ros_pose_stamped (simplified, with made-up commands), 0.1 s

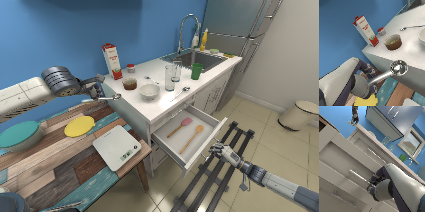R 528 -221 35, 43 62 -65, 36 54 76, 0, tips 15 39 123, 21 53 125, 4 54 124, -12 56 120, -28 54 109. L 510 403 355, 21 0 -98, -88 -44 -19, 18, tips 14 -28 124, 24 -61 126, 6 -63 125, -10 -43 56, -22 -42 51. Base. Head 12 41. Camera 133 17 694, 74 16 -66, 21 -98 0
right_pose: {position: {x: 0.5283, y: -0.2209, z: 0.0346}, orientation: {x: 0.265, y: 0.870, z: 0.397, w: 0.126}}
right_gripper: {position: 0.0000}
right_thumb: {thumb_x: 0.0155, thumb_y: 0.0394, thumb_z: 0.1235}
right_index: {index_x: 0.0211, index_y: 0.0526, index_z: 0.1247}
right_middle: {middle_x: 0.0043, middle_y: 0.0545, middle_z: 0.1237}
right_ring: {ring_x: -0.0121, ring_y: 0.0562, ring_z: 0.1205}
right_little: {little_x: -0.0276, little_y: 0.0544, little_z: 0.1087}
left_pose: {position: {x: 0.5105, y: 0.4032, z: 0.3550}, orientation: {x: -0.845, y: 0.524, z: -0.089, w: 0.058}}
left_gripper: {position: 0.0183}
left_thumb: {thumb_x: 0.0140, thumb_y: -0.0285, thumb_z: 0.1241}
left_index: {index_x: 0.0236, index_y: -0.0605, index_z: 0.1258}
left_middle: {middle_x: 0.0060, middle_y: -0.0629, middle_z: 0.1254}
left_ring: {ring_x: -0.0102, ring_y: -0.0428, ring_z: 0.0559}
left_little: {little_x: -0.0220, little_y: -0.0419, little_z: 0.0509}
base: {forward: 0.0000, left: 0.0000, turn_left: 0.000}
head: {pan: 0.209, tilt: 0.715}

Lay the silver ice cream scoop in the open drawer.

right_pose: {position: {x: 0.5278, y: -0.2211, z: 0.0363}, orientation: {x: 0.268, y: 0.869, z: 0.399, w: 0.122}}
right_thumb: {thumb_x: 0.0181, thumb_y: 0.0675, thumb_z: 0.1104}
right_index: {index_x: 0.0198, index_y: 0.0389, index_z: 0.1185}
right_middle: {middle_x: 0.0047, middle_y: 0.0517, middle_z: 0.1225}
right_ring: {ring_x: -0.0122, ring_y: 0.0531, ring_z: 0.1192}
right_little: {little_x: -0.0271, little_y: 0.0504, little_z: 0.1074}
left_pose: {position: {x: 0.5074, y: 0.3465, z: 0.3698}, orientation: {x: -0.829, y: 0.549, z: -0.093, w: 0.053}}
left_gripper: {position: 0.0037}
left_thumb: {thumb_x: 0.0162, thumb_y: -0.0446, thumb_z: 0.1197}
left_index: {index_x: 0.0222, index_y: -0.0518, index_z: 0.1231}
left_middle: {middle_x: 0.0057, middle_y: -0.0555, middle_z: 0.1227}
left_ring: {ring_x: -0.0106, ring_y: -0.0423, ring_z: 0.0557}
left_little: {little_x: -0.0213, little_y: -0.0410, little_z: 0.0517}
base: {forward: 0.0001, left: -0.0001, turn_left: 0.000}
